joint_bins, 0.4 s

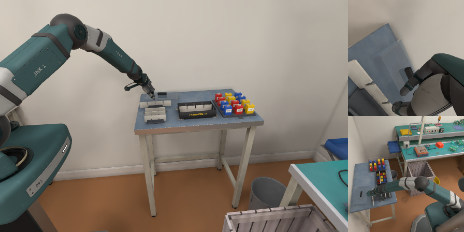R joints -63 55 76 3 -32, 399 656 71, 39 6 -92, 3 100 8, 5, tips 15 32 124, 15 62 125, 7 43 74. Torso joints 616. Base. Camera 475 -346 497, 4 87 -49, 100 -6 -3

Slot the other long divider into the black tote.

128 137 126 121 128 15 128 128 128 128 128 128 128 128 128 128 128 128 128
